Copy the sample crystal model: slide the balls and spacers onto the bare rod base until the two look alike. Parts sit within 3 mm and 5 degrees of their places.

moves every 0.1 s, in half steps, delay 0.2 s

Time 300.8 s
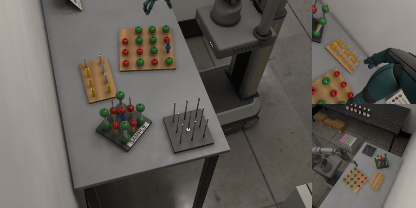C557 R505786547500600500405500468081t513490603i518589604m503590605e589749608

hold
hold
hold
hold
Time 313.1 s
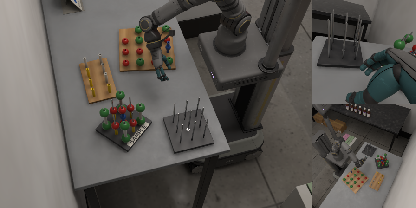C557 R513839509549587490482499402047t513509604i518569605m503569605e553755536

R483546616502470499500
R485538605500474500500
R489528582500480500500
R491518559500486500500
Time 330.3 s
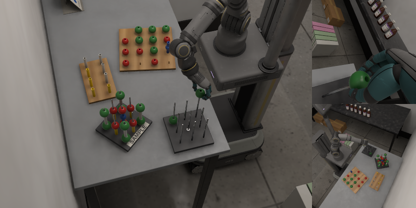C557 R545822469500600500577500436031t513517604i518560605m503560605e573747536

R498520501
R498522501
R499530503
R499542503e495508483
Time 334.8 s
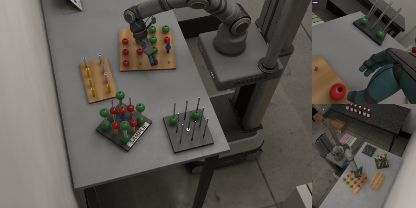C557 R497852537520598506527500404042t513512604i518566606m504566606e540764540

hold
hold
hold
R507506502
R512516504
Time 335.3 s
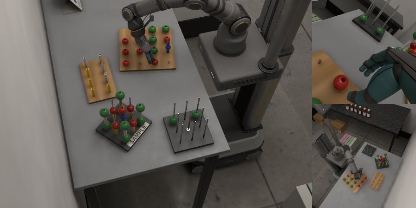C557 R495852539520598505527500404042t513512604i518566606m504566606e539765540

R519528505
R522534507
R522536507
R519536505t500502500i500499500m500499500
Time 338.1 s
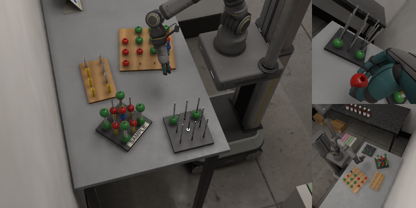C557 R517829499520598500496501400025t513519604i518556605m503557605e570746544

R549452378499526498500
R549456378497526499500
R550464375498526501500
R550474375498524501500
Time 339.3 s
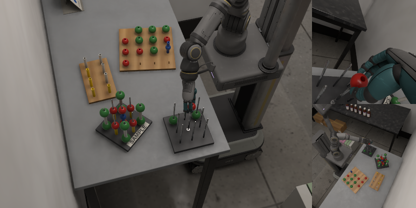C557 R536821453520598493466500406025t513519604i518556605m503557605e577745539

hold
hold
Rt500513497m500496499
R496500501502502499500
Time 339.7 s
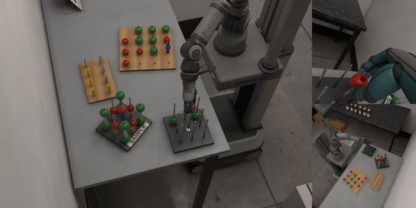C557 R536822453520598493466500406025t513519604i518556605m503557605e577745539

R496500501501506497500
R496500501501508497500
R496500501500510496500
R497502503500510496500
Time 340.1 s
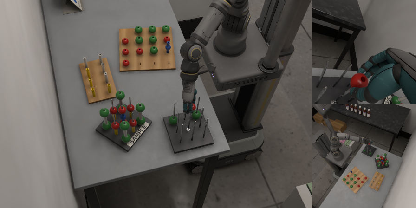C557 R536822453520598493463501407025t512519604i518556605m503557605e577745539

R497510503
R499516503
R498520501
R498524501
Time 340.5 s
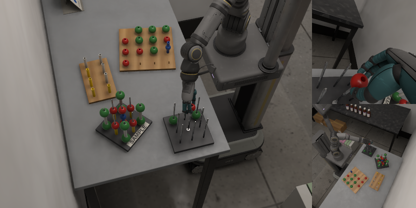C557 R535823453522597492459502409025t512519604i518556605m503557605e577746538

R498532501
R499544503
R499560503
R499570503
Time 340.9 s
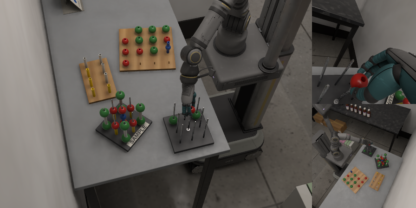C557 R535828453522597492459502409025t512519604i518556605m503557605e575746536

R499572503e484514465
R497564503
R498548501
R499532503
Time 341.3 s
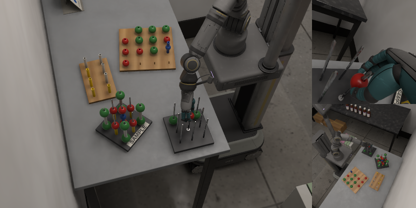C557 R535841453522597492460502409025t512519604i518556605m503557605e573748531

R499516503
hold
hold
hold
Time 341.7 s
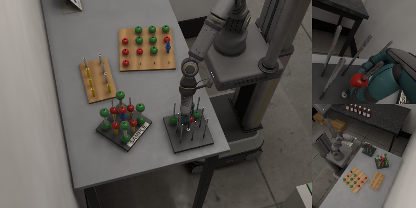C557 R535845453522597492459502409025t512519604i518556605m503557605e571750529

Rt501507499i499495499m500498499
R498494501t500499500i500499500m500499500
R498480501i500501500m500501500
R498462501t500499500i500502500m500502500
R499434503t500499500i500503500m500503500
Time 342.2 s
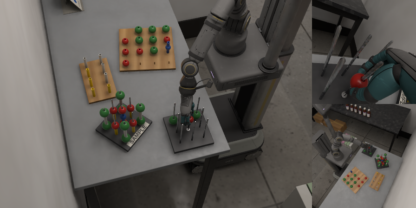C557 R535843453522597492459502409028t512517604i518558606m503558606e571749529

R497414508501504502500t500498500i500503500m500503500
R489402526503516507500t500497500i500505500m500505500
R478406549506530510500t500498500
R468428573508540514500
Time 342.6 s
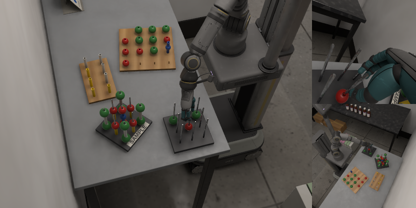C557 R535831454520598492457501410033t512516604i518561606m503561605e576746536

R459454589510544513500t501500500
R456476597510544515500
R454490597512544515500t501498500i499502500m500502500
R455500595514544514500t500494500i499506500m500505500
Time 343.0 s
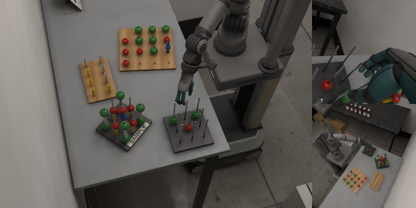C557 R528821469509599493434501425037t513515604i518564606m503564605e581743550

R456506592515544511500
R458510589515544511500
R459512589515546511500
R461514586517546511500
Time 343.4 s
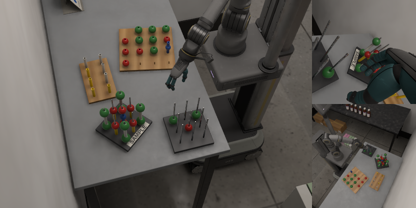C557 R522822483502600499419501441047t512510604i517569606m503569605e585743557

R462516584516546509500
R461518582517544506500
R461520582517544506500
R461520582519544505500
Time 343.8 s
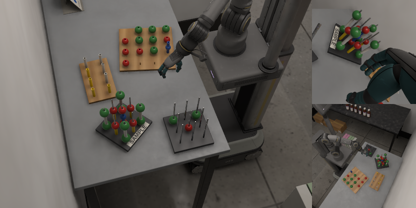C557 R515824498498600508406501465048t512509604i517570606m503569605e588743558

R460522580519544504500
R462522579519544504500
R461524577518544502500
R462524579520544501500
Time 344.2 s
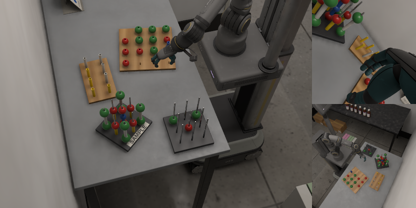C557 R508828513500598520400501494048t512509604i517570606m503569605e586743555

R460524578519544499500
R460526580519544499500
R460528580518544497500
R459528582517544495500
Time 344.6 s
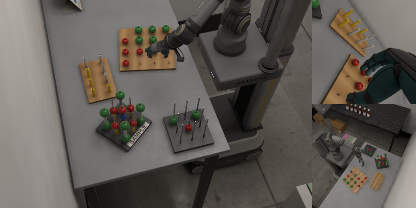C557 R502833527507595529402501520048t512509604i517570606m503569605e579743549

R459528582517544495500
R457530583517544493500
R457532583517542493500
R456536586516542492500
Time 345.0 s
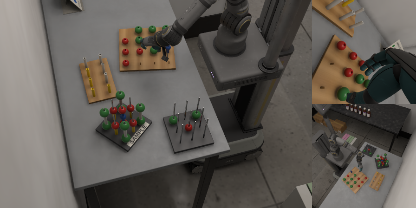C557 R495837541519592535410501545048t512509604i517570606m503569605e570746543

R455538588516544492500
R455540593515544490500e419548467
R453542594513542490500
R456542590512538491500
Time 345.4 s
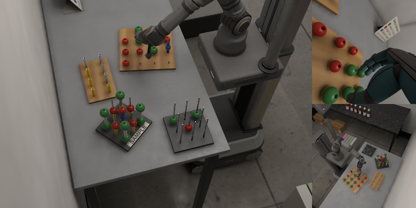C557 R489843554531587537423501564048t512509604i517570606m503569605e556752537

R461540582510534492500
R470534565508528493500
R478526549506520493500
R486516529
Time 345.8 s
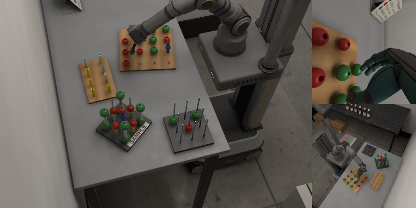C557 R482850569545583534440500580048t512509604i517570606m503569605e543762536

hold
hold
hold
hold
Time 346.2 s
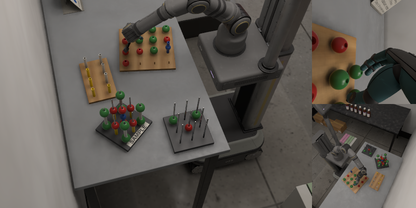C557 R481852572547582533442500581048t512509604i517570606m503569605e540765536

hold
hold
R502500499
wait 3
R500512500500502500500
R500526500
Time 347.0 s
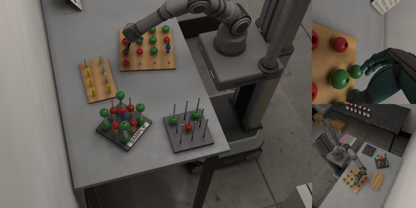C557 R481852571547582533442500581048t512509604i517570606m503569605e540765536

R500542500
R501546502t500502500i500498500m500499500
R503542501t500505500m500498500
R500532500t500503500
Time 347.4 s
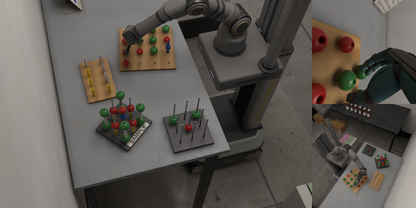C557 R482858571547582533443500582046t513510604i517569606m503569605e537768535

R500520500t500505500i500495500m500495500
R500512500t500504500m500495500
Rt500504500i500495500m500495500
Rt500504500i500494500m500495500
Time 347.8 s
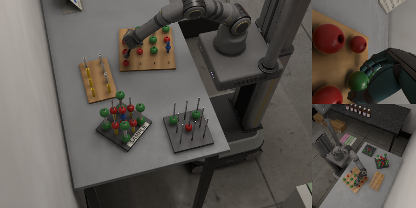C557 R482862571547582533443500582037t513515604i517564606m503564606e536771534

Rt500504500i500494500m500494500
Rt500501500i500499500m500499500
Rt501506499i500497499m500499499
R500496500t501512497i500494498m500498498
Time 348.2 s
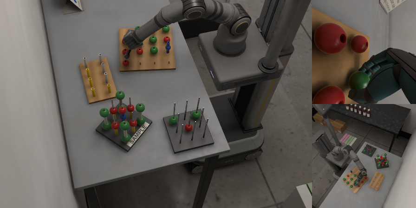C557 R482862571547582533443500582033t513515605i517561606m503561606e536771534

R498484501t501514497i500491498m500496498
R501466497500498500500
R509448484500492500500t501513498i500490498m501494499
R522436463500484500500
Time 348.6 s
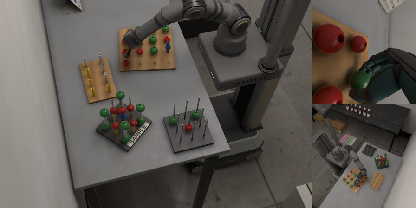C557 R482860571547582533442500582031t513517604i518561605m503561605e537769534

R537432434500474500500t500509499i500493499m501496500
R551436409500466500500
R558440396500460500500t501511498m500496499
R562444390499458498500t501513497i499492498
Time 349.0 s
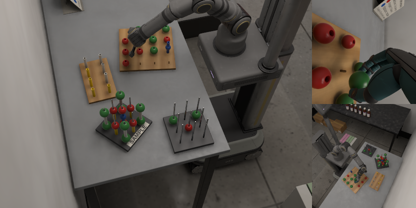C557 R487849562542582539432500573032t513517605i518561605m504561606e547760533

R564448389499456498500t501514497i499491498m500495498
R563452387499456498500
R562454390502454499500
R560456391502454499500
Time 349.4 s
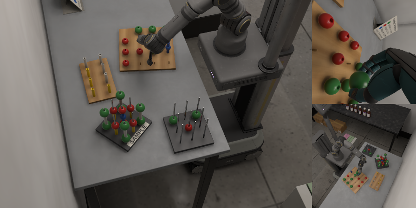C557 R497840543530582548416500554031t513517604i518561605m504561605e562751534

R561460392500454500500
R560462395499454498500
R561462397499454498500
R559464398499452498500
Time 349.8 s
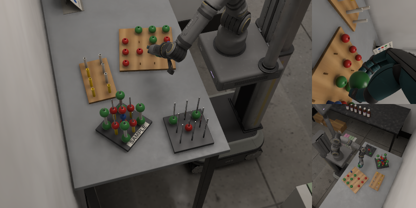C557 R508832522514582556403499525031t513517604i518561605m504561605e572747537

R559466398499452498500
R559468398500452500500
R559468398500454500500
R561470397500454500500
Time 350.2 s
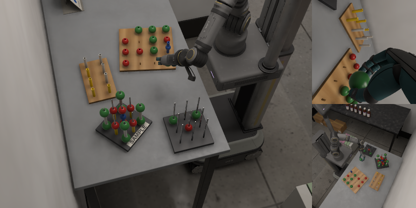C557 R517827507500582557400500500031t513517604i518561605m504561605e577745539

R561472397499454498500
R562474394499454498500
R561476392499452498500
R562478390500452500500
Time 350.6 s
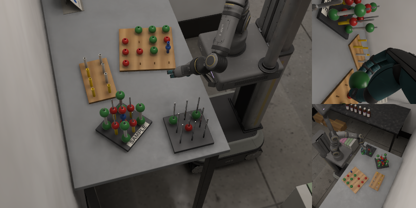C557 R528822486483582555405500470031t513517604i518561605m504561605e580745538

R564480389500452500500
R565484387500454500500
R567490386499456498500
R567496386497456499500
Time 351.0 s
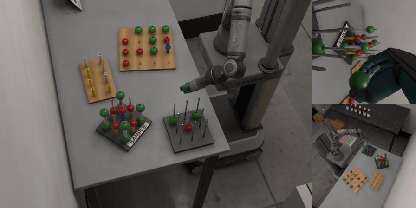C557 R539819467468581548417500445031t513517604i518561605m504561605e581747533

R562504394497460499500
R554512408498466501500
R541516428500474500500
R526516451500482500500
